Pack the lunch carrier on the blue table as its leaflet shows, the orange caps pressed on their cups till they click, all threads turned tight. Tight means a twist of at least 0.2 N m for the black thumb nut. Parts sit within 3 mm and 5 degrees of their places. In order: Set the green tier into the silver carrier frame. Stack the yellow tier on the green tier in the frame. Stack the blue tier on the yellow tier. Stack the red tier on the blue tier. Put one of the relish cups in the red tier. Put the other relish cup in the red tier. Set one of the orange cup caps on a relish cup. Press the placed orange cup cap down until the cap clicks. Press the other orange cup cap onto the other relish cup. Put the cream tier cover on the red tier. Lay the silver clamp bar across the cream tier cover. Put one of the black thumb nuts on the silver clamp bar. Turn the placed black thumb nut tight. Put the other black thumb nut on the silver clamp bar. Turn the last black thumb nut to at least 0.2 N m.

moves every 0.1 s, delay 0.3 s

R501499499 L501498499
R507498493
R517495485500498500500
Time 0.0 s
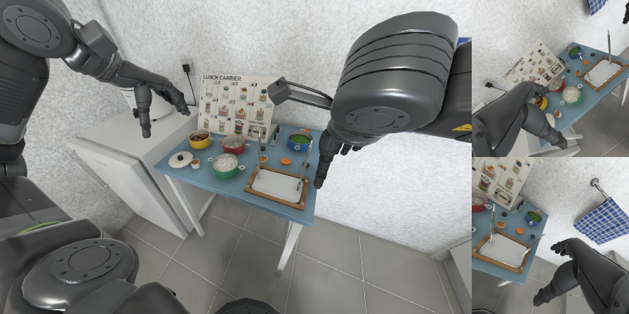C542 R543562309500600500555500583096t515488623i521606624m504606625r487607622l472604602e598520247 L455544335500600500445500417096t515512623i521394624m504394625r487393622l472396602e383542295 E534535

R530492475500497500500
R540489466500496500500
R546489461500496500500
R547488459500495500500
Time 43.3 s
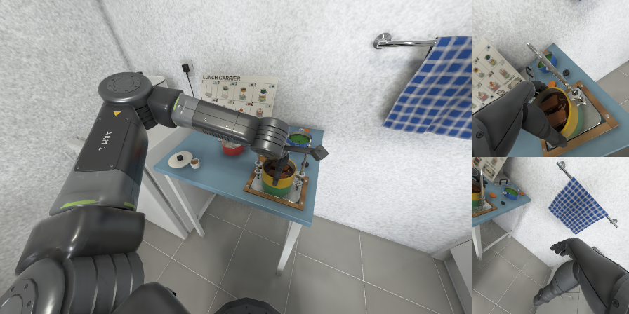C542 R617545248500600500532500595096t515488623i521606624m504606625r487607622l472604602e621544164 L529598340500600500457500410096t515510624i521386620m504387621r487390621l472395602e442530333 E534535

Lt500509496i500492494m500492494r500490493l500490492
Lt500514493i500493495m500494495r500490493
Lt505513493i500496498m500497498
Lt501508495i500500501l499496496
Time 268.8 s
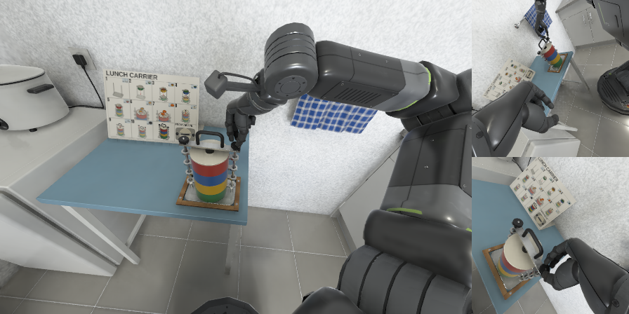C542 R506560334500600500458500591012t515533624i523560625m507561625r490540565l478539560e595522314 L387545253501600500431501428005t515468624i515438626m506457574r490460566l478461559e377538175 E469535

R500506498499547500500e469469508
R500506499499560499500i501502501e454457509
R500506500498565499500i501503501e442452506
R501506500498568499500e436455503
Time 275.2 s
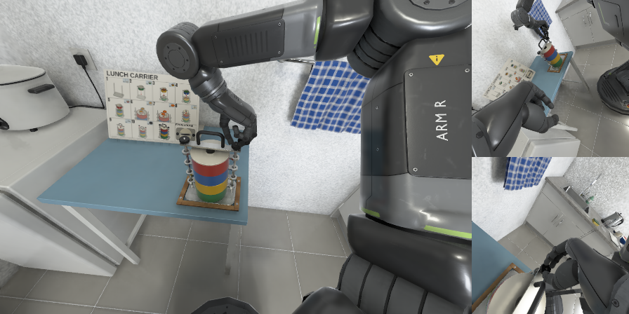C542 R506562335500600501600500507011t515533624i523559625m506560625r490540565l478539560e553498313 L387545253501600500430501428005t515468624i515438626m506457574r490460566l478461559e378538175 E469535

R501500499
R501497499499495500500i501507502
R502497499500474500500m500502501
R502497499500452500500i500498499
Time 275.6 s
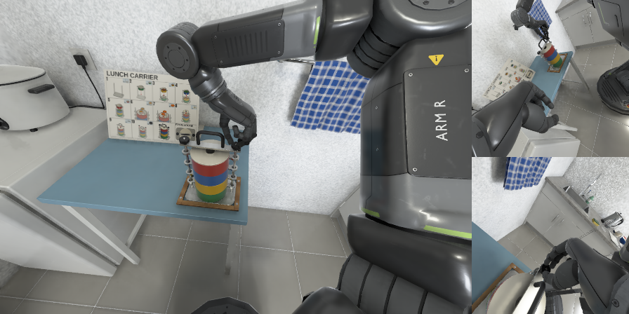C542 R506561335500600501600500507011t515533624i523559625m506560625r490540565l478539560e553498313 L387545253501600500430501428005t515468624i515438626m506457574r490460566l478461559e378538175 E469535

R502497498500438501500i500495499e538503497
R502498498500435500500m500499499
R502499499501434500500
R502500499500433500500e560535507
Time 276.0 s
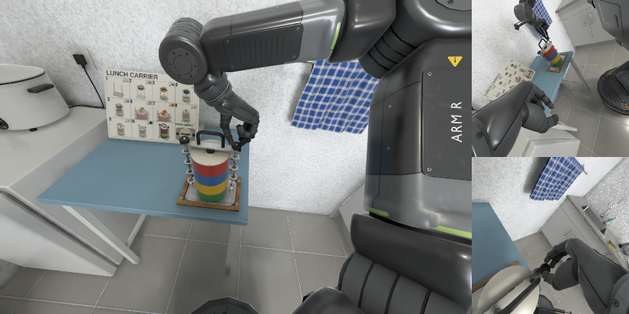C542 R506561334500600500593500538015t515533624i524565627m506561626r490540565l478539560e558498312 L387545253501600500430501428005t515468624i515438626m506457574r490460566l478461559e378538175 E469535

R503499500500434500500
R503500500500435500500e559556506
R503500500500436500500
R503500501500441501500
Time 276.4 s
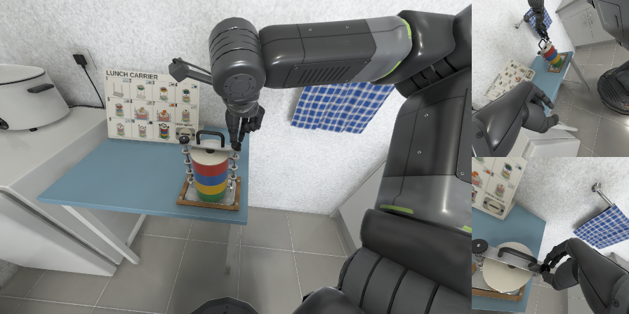C542 R506560334500600499519500598012t515533624i524560626m506560626r490540565l478539560e578505313 L387545253501600500431501428005t515468624i515438626m506457574r490460566l478461559e378538175 E469535

R502504501500460501500
R501508500500484501500
R499508499500515500500
R499506498499540500500
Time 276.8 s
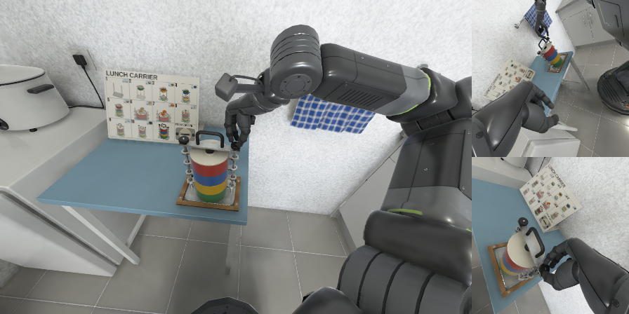C542 R506560334500600500441500581012t515533624i524560626m506560626r490540565l478539560e597525314 L387545253501600500431501428005t515468624i515438626m506457574r490460566l478461559e377538175 E469535

R499506498498556500500i499501500e459460509
R500506499498564500500e446452507
R500505499498567499500m501500501e439451503
R500505499498568499500i500501500e435460502
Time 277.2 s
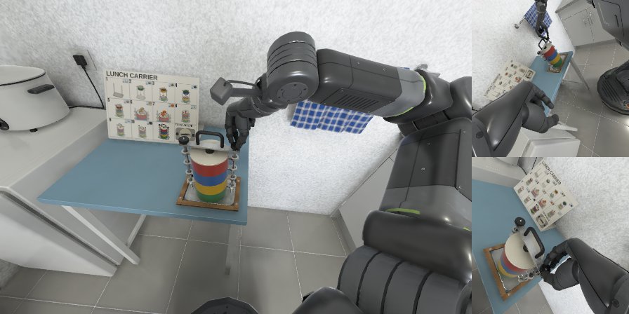C542 R506562334499600501462499593011t515533624i524559626m506560624r490540565l478539560e597525315 L387545253501600500431501428005t515468624i515438626m506457574r490460566l478461559e377538175 E469535

R500505499499568499500m501501502e438471502
R500505500499568499500e443474496
R500505500499568500500e449479494
R500505500499569500500i501501500m500501503e456485494
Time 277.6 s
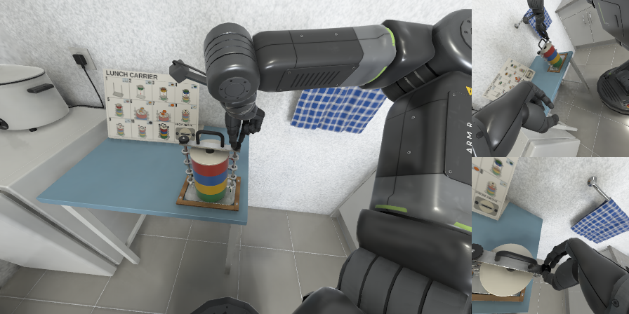C542 R506562334499600500547500589012t515533624i523560625m507560624r490540565l478539560e576508316 L387545253501600500431501428005t515468624i515438626m506457574r490460566l478461559e378538175 E469535

R500502500500553500500e471493497
R500497500500528500500m500502503
R501496500500494500500
R502497499500463500500i500499500m500502502
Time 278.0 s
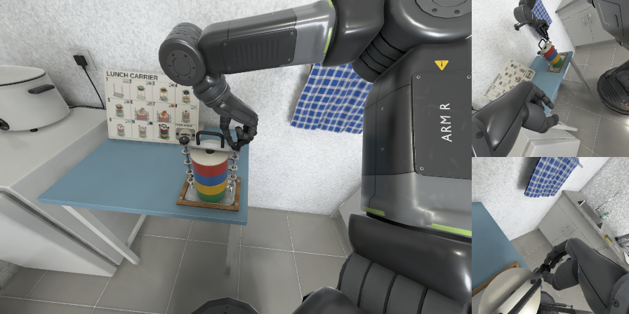C542 R506562335500600500598500520012t515533624i524561625m507559624r490540565l478539560e557499314 L387545253501600500431501428005t515468624i515438626m506457574r490460566l478461559e378538175 E469535

R503498498500443500500e532501497
R503498498500435500500m499501500
R502498499500434500500
R502499500500434500500m500499498e556522500
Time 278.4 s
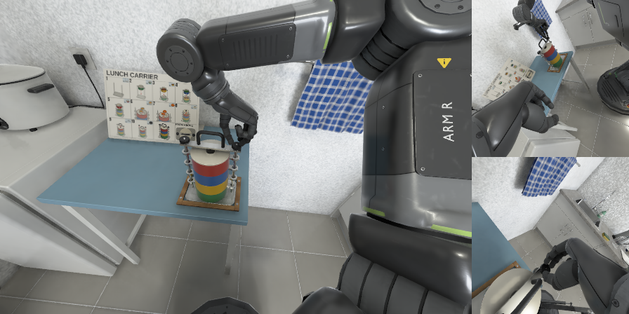C542 R506561334500600500593500537013t515533624i524561625m507561627r490540565l478539560e556499313 L387545253501600500430501428005t515468624i515438626m506457574r490460566l478461559e378538175 E469535

R502500500500434500500e560538505
R502499499500434500500
R503499500500435501500
R503499500500437501500
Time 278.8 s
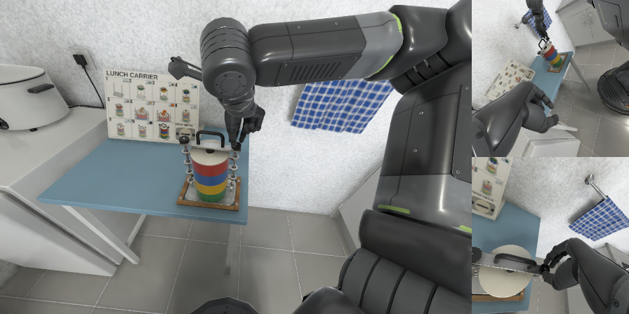C542 R506561334500600500540500592012t515533624i524560625m506561627r490540565l478539560e575503313 L387545253501600500431501428005t515468624i515438626m506457574r490460566l478461559e378538175 E469535

R502502501500450501500
R501507500500471501500
R500509500500500500500e503502499
R500506499500529500500e485481503
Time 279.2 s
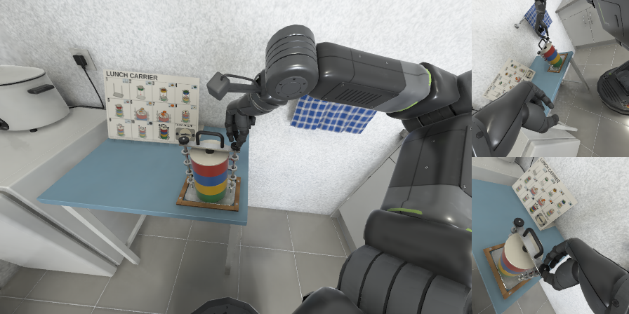C542 R506561334501600500456500590012t515533624i524560625m506560625r490540565l478539560e596523314 L387545253501600500431501428005t515468624i515438626m506457574r490460566l478461559e377538175 E469535

R500505498499549499500e467464507
R500505498498561500500e452456508
R500505499498566500500i499501500e441454507
R500505499498567500500e436456502
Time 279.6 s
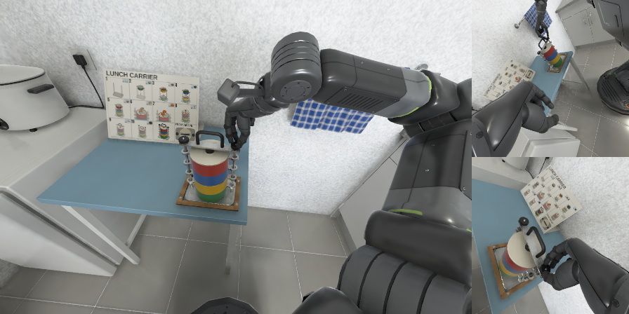C542 R506562334500600501447499585011t515533624i524560625m506560624r490540565l478539560e598525313 L387545253501600500431501428005t515468624i515438626m506457574r490460566l478461559e377538175 E469535

R500505499499567499500m500501502e436463500
R500505500499568499500e439474500
R500505500499568499500m500501503e445483500
R500505500499568500500e453487497
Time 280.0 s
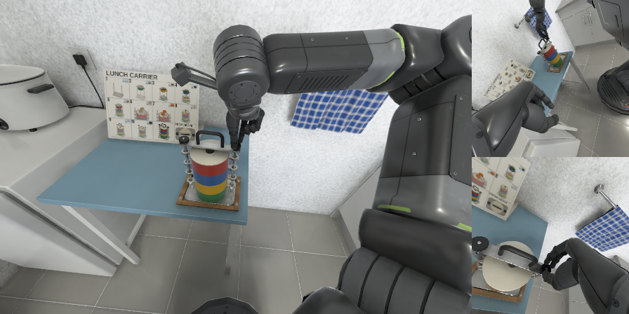C542 R506562334499600500536500593012t515533624i523560625m506560624r490540565l478539560e579509315 L387545253501600500430501428005t515468624i515438626m506457574r490460566l478461559e378538175 E469535

R500504500499562500500e461486492
R500500500500541500500i501500500e476490492
R500496500500513500500m500503503
R501496499500477500500
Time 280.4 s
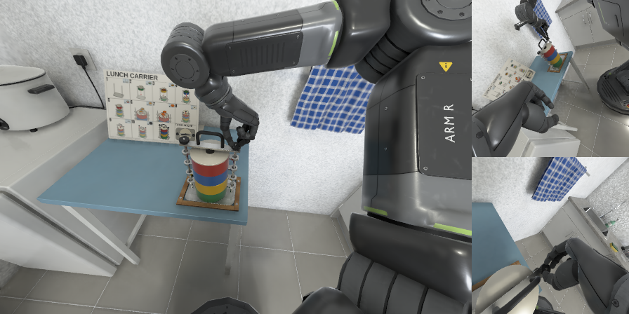C542 R506562335500600500595500530012t515533624i523561625m506559624r490540565l478539560e558500314 L387545253501600500431501428005t515468624i515438626m506457574r490460566l478461559e378538175 E469535

R503497499500451500500
R503498498500438501500
R503498498500435501500m500499498
R502499499501434500500
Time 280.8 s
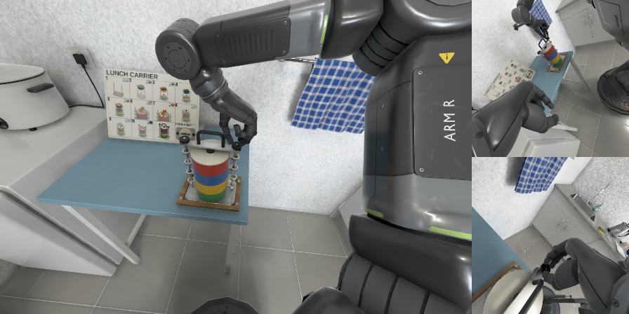C542 R506561334500600500598500519013t515533624i524561625m506561627r490540565l478539560e555497312 L387545253501600500430501428005t515468624i515438626m506457574r490460566l478461559e378538175 E469535

R502499500501434500500
R502500499500435500500e560547508
R502499500500434500500
R503500500500437500500
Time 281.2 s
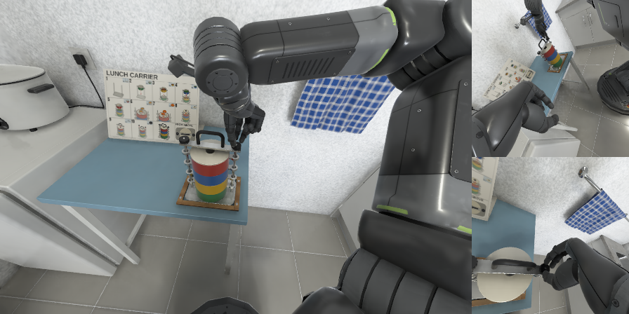C542 R506561334500600500540500592012t515533624i524561625m506560625r490540565l478539560e572502313 L387545253501600500430501428005t515468624i515438626m506457574r490460566l478461559e378538175 E469535

R503500501501441500500
R502504500500460501500
R501508501500483501500
R500508500499515500500
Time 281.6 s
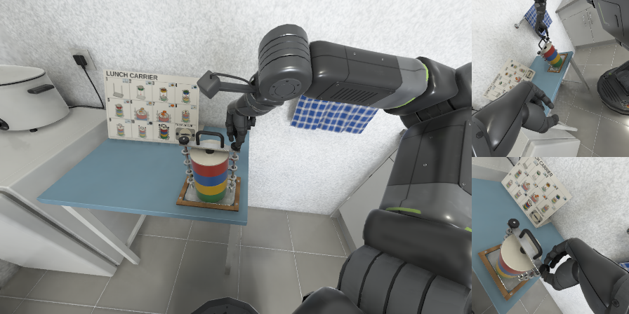C542 R506561334501600500466500594012t515533624i524561625m506560625r490540565l478539560e594520314 L387545253501600500431501428005t515468624i515438626m506457574r490460566l478461559e378538175 E469535

R500505499499540500500e477474506
R500505498498556500500e459458507
R500505499498563500500t500500501m500501502e446455508
R500505499498567499500i499500500e437453505
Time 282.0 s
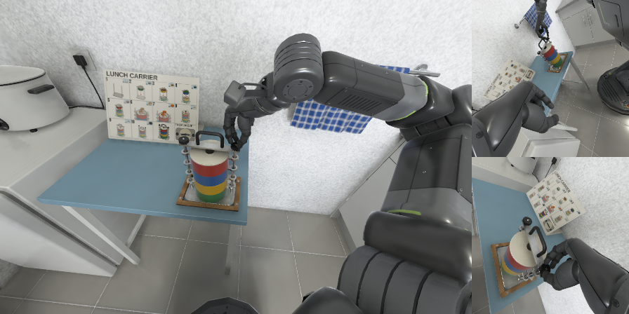C542 R506562334500600501446499584012t515533624i524561625m506559624r490540565l478539560e599528314 L387545253501600500431501428005t515468624i515438626m506457574r490460566l478461559e377538175 E469535

R500505499499568499500e434459502
R500505499499568499500m501502503e437469500
R500505500499568499500e443478499
R500505500499569500500e448482496
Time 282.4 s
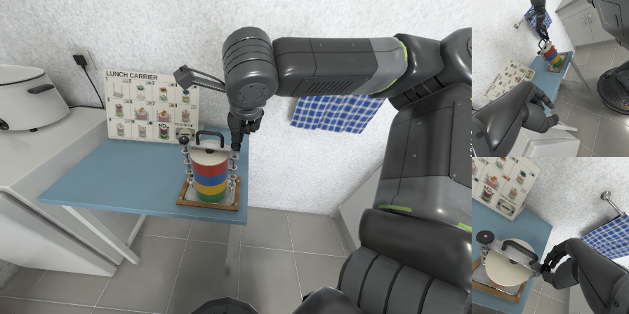C542 R506562334499600500526500597012t515533625i524561625m506560624r490540565l478539560e582512316 L387545253501600500430501428005t515468624i515438626m506457574r490460566l478461559e378538175 E469535

R500505500500568500500e455483492
R500505500500552500500i501500500m500503503e469490494
R500505501500528500500
Rt500500499
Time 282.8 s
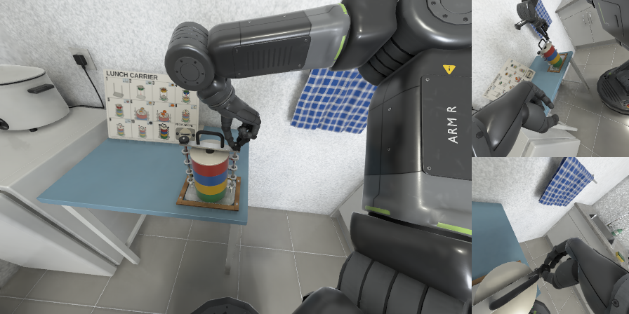C542 R506562335500600500587500550012t515533625i523560625m507559624r490540565l478539560e561501315 L387545253501600500431501428005t515468624i515438626m506457574r490460566l478461559e378538175 E469535

Rm500503503
R500505500
R500504500m500504504
R499500500
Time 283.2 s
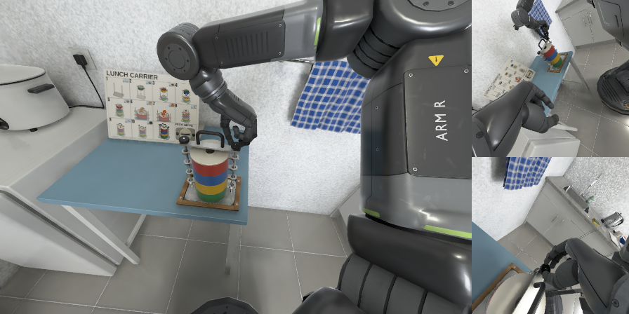C542 R506562335500600501600500507012t515533624i524560625m506559624r490540565l478539560e553498313 L387545253501600500430501428005t515468624i515438626m506457574r490460566l478461559e378538175 E469535

R500496500499496500500m500505504
R501497500500474500500
R502498499500451500500
R502499498500437501500m500502500e538503497
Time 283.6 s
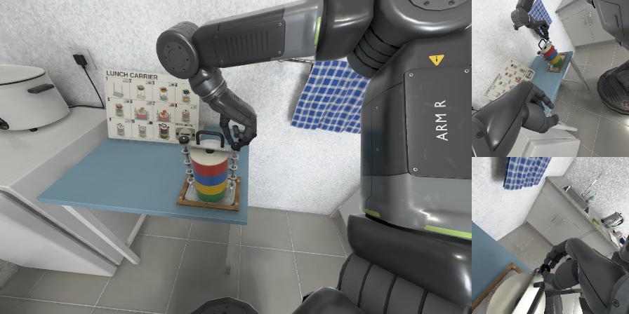C542 R506561335500600500600500507012t515533624i524560625m506560626r490540565l478539560e553498313 L387545253501600500430501428005t515468624i515438626m506457574r490460566l478461559e378538175 E469535

R503499498500435500500
R503499499501435500500m500501499
R502499499501434500500m500498498
R502499500500433500500e563545506
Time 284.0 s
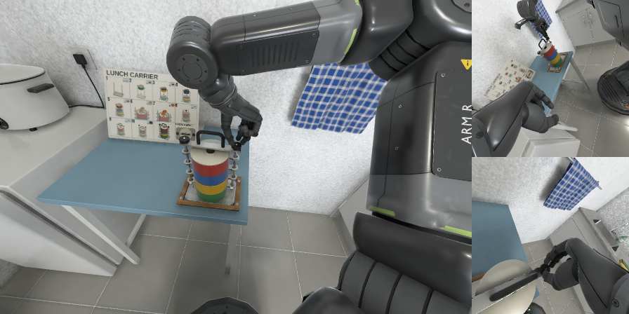C542 R506561334500600500582500557013t515533624i524560625m506562628r490540565l478539560e562498312 L387545253501600500430501428005t515468624i515438626m506457574r490460566l478461559e378538175 E469535

R502499500500435500500
R503499500500437500500m500499499
R503500500500442501500
R502504500500460501500e526531495
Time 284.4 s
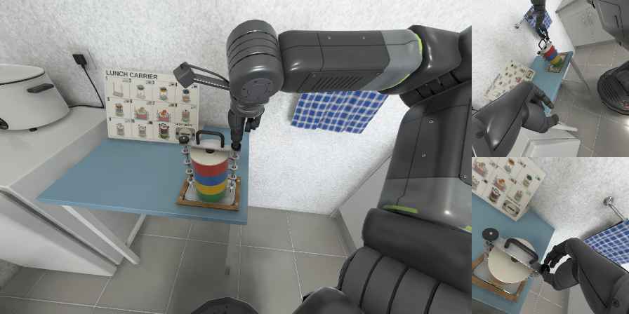C542 R506560334500600500508500600013t515533624i524560625m506562626r490540565l478539560e583509313 L387544253501600500430501428005t515468624i515438626m506457574r490460566l478461559e378538175 E469535

R501509501500483501500
R500508500499515500500
R500506499499540500500
R500506499498556499500e457467513
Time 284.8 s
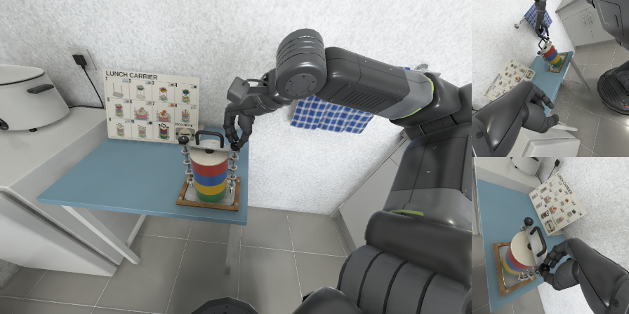C542 R506562334500600501436500577012t515533624i524560625m506561625r490540565l478539560e600527313 L387545253501600500431501428005t515468624i515438626m506457574r490460566l478461559e377538175 E469535

R500506500498564499500m500499501e444459512
R501506500498567499500i500502502e437457507
R501506500499568499500i500504502e436461503
R502506499499569499500i500501501e438468500
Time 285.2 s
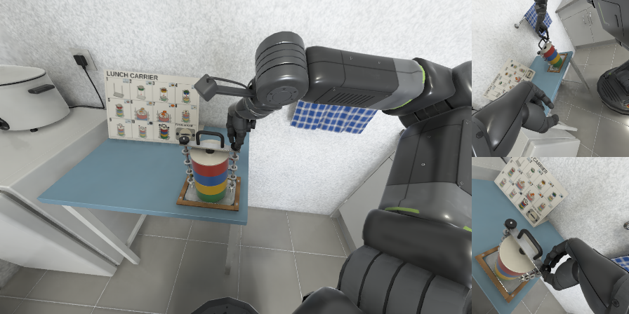C542 R506562334499600501482499598011t515533624i524558624m506561625r490540565l478539560e593520315 L387545253501600500431501428005t515468624i515438626m506457574r490460566l478461559e378538175 E469535

R502506498499568499500e442472495
R502506498498568499500i500499500m500498502e450481495
R502506497498568500500i500499499e457488496
R502506497499553500500m499498502e471496499
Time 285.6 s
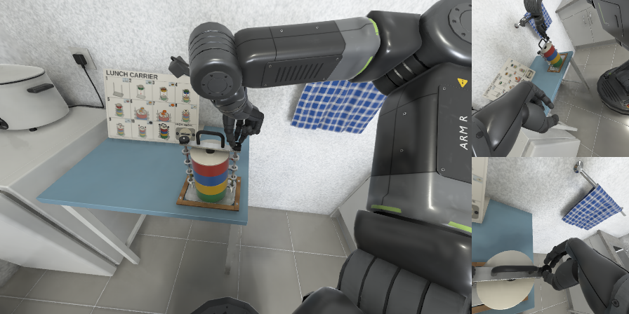C542 R506562335499600501556500583013t515533624i524561626m507561624r490540565l478539560e570505316 L387545253501600500430501428005t515468624i515438626m506457574r490460566l478461559e378538175 E469535

R501504498500529500500t500499501m499496500
Rt501499501m499494499
Rt502499501m499494498
R500504500m499493497
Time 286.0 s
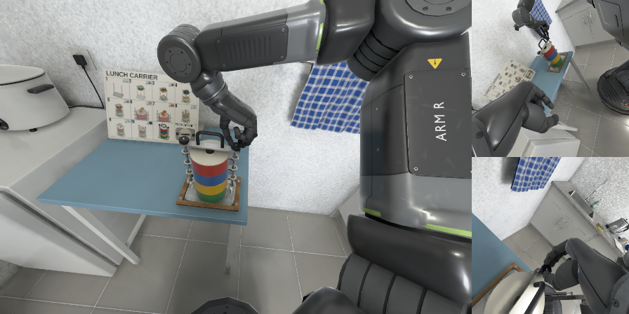C542 R506562335500600501599500514013t514534624i524560625m507564627r490540565l478539560e554499314 L387545253501600500431501428005t515468624i515438626m506457574r490460566l478461559e378538175 E469535

R500503500t502495501i499504500m500497497
R500498499t502488501i500511500m500503497e497497497
R500494498499495500500t503484501i500514500m500507497e497490491
R500493498500474500500t502485500i500509500m500508498e507488488
R500495498500451500500i500502500m500506500e523496494
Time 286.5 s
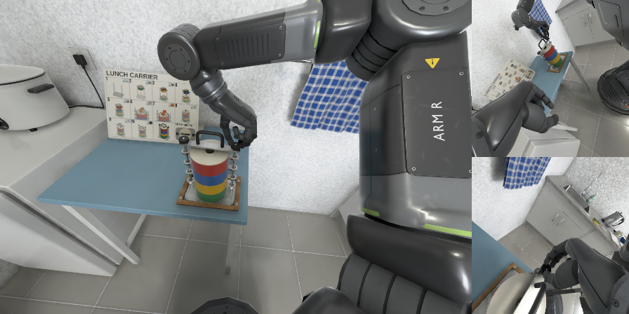C542 R506562335500600501600500506013t514534624i524561625m506563627r490540565l478539560e554499314 L387545253501600500430501428005t515468624i515438626m506457574r490460566l478461559e378538175 E469535

R501498498501437500500t501493500i500498500m500503501e538507501
R502499499501435500500t499502500
R503499499500435500500t499505500m500500501
R503499499500434500500
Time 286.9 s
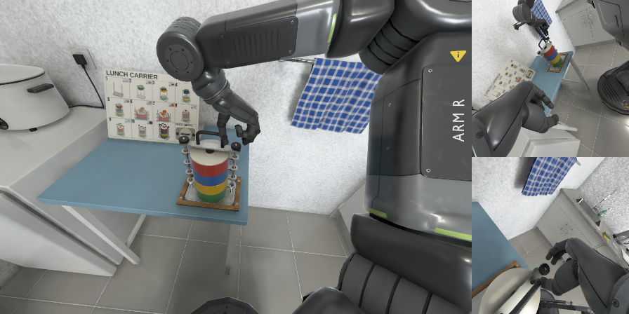C542 R506561334499600500596501527036t516520624i524573625m506569624r490540565l478539560e557496311 L387545253501600500430501428005t515468624i515438626m506457574r490460566l478461559e378538175 E469535

R502499499500434500500t499503500e562548509
R502499500501434500500
R503500501501437500500
R503500501501441500500
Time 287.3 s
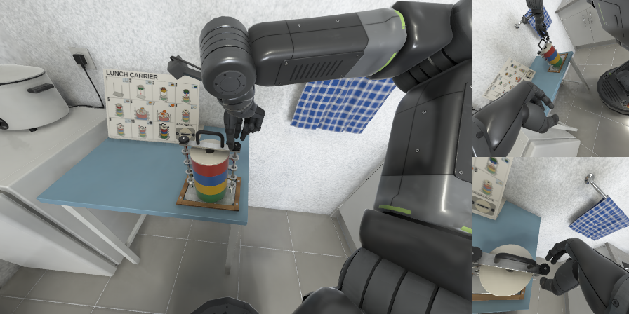C542 R506560334500600499530501595035t516521624i524571625m506571625r490540565l478539560e577504313 L387545253501600500430501428005t515468624i515438626m506457574r490460566l478461559e378538175 E469535

R502503501500460500500
R500507502500482501500
R498509501
R499508500499500500500
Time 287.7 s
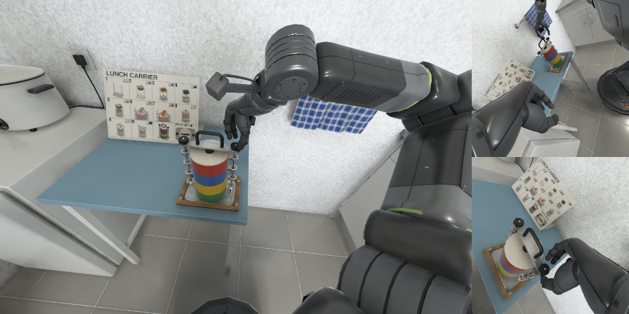C542 R506560334501600500448500585034t515522624i524571625m506571625r490540565l478539560e597524314 L387545253501600500431501428005t515468624i515438626m506457574r490460566l478461559e377538175 E469535

R500506500
R501504500
hold
hold
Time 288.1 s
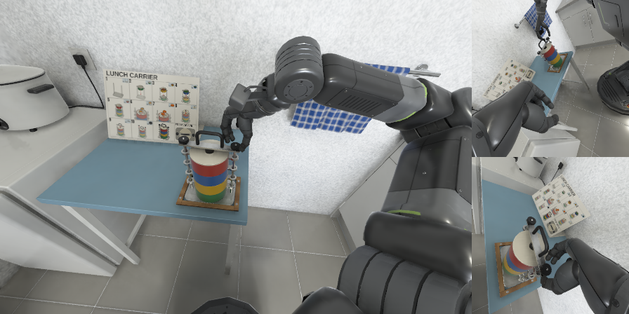C542 R506563334500600501435500576034t515522624i524571625m506571625r490540565l478539560e600529314 L387545253501600500431501428005t515468624i515438626m506457574r490460566l478461559e378538175 E469535

hold
Rt500505500i500496500m500495500
hold
Rt500505500i500495500m500495500
Rt500504500i500495500m500495500
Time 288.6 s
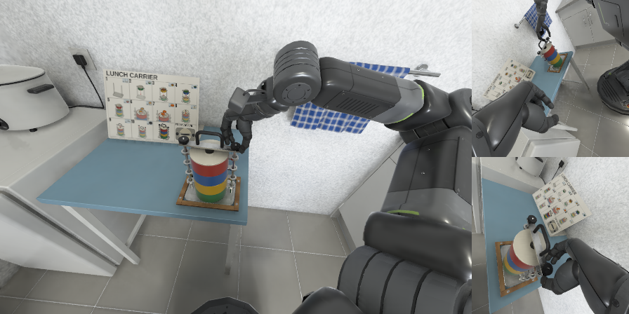C542 R506565334500600500435500576034t515522624i524571625m506571625r490540565l478539560e600529314 L387545253501600500431501428005t515468624i515438626m506457574r490460566l478461559e378538175 E469535

Rt500502500m500495500
Rt500499500i500495500m500495500
Rt500505499i500498500m500498499
Rt501515496i499495498m500495497r500501498l501500498
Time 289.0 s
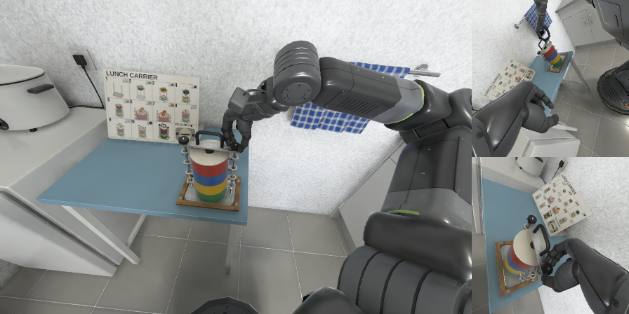C542 R506565334500600500435500576023t515527625i524565625m506565625r490540565l478539560e600529314 L387545253501600500430501428005t515468624i515438626m506457574r490460566l478461559e378538175 E469535

Rt502525492i498491496m500491495r500500497
Rt503527491i498489496m500489495l501500497
Ri498488496m500488495r500500497
Rt502525491r500500497l501500497
hold
Rr499500497l500500498
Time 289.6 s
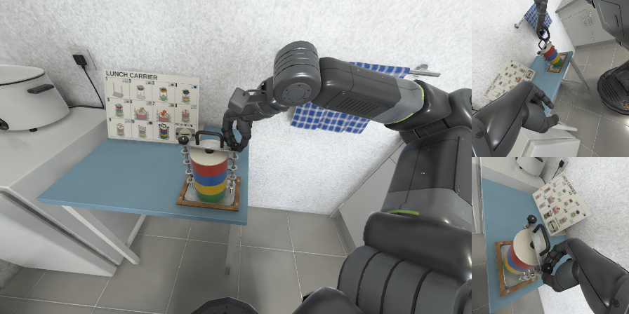C542 R506565334500600500435500576019t515529624i524563625m506563625r491540563l479539558e600529314 L387545253501600500430501428005t515468624i515438626m506457574r490460566l478461559e377538175 E469535

Rm499488495l500500498
R501499499500502500500
R501499499500515500500r500501498l500501498e493487500
R501499500500532500500
R501499500500543500500
